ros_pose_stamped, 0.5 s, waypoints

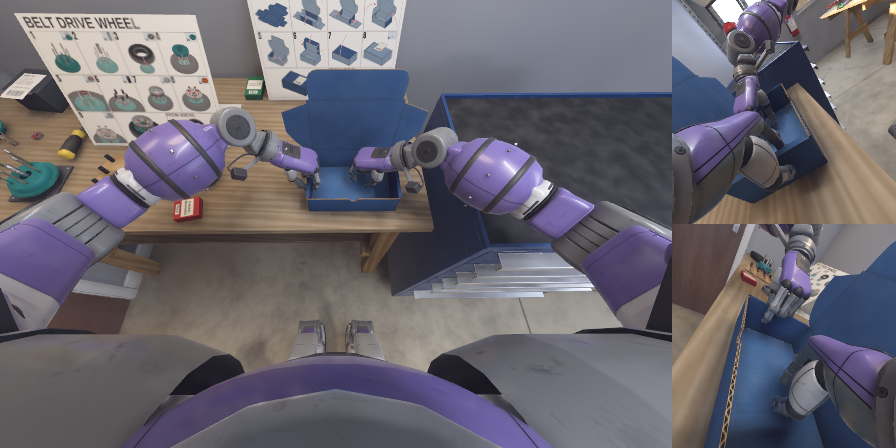R 440 -69 19, 6 13 -99, 42 90 14, 9, tips 15 30 123, 15 65 126, 6 43 74, -10 40 66. L 410 71 45, 1 -9 -100, -6 99 -9, 0, tips 18 -39 122, 22 -57 125, 7 -45 61, -10 -43 56. Base. Head 0 66. Camera 78 1 538, 41 0 -91, 0 -100 0
right_pose: {position: {x: 0.4397, y: -0.0694, z: 0.0194}, orientation: {x: 0.217, y: 0.974, z: 0.070, w: 0.018}}
right_gripper: {position: 0.0090}
right_thumb: {thumb_x: 0.0150, thumb_y: 0.0300, thumb_z: 0.1234}
right_index: {index_x: 0.0154, index_y: 0.0648, index_z: 0.1255}
right_middle: {middle_x: 0.0064, middle_y: 0.0433, middle_z: 0.0743}
right_ring: {ring_x: -0.0098, ring_y: 0.0402, ring_z: 0.0662}
left_pose: {position: {x: 0.4104, y: 0.0713, z: 0.0446}, orientation: {x: -0.032, y: 0.998, z: -0.046, w: 0.005}}
left_gripper: {position: 0.0000}
left_thumb: {thumb_x: 0.0182, thumb_y: -0.0387, thumb_z: 0.1224}
left_index: {index_x: 0.0225, index_y: -0.0567, index_z: 0.1249}
left_middle: {middle_x: 0.0065, middle_y: -0.0454, middle_z: 0.0615}
left_ring: {ring_x: -0.0102, ring_y: -0.0429, ring_z: 0.0560}
base: {forward: 0.0000, left: 0.0000, turn_left: 0.000}
head: {pan: -0.001, tilt: 1.149}

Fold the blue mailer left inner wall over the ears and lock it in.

right_pose: {position: {x: 0.4365, y: -0.0740, z: 0.0039}, orientation: {x: 0.215, y: 0.974, z: 0.067, w: 0.014}}
right_gripper: {position: 0.0317}
right_thumb: {thumb_x: 0.0122, thumb_y: 0.0077, thumb_z: 0.1254}
right_index: {index_x: 0.0150, index_y: 0.0649, index_z: 0.1258}
right_middle: {middle_x: 0.0063, middle_y: 0.0434, middle_z: 0.0742}
right_ring: {ring_x: -0.0098, ring_y: 0.0406, ring_z: 0.0655}
left_pose: {position: {x: 0.4084, y: 0.0719, z: 0.0261}, orientation: {x: -0.031, y: 0.999, z: -0.027, w: -0.001}}
left_thumb: {thumb_x: 0.0172, thumb_y: -0.0547, thumb_z: 0.1164}
left_index: {index_x: 0.0195, index_y: -0.0397, index_z: 0.1169}
left_middle: {middle_x: 0.0065, middle_y: -0.0454, middle_z: 0.0636}
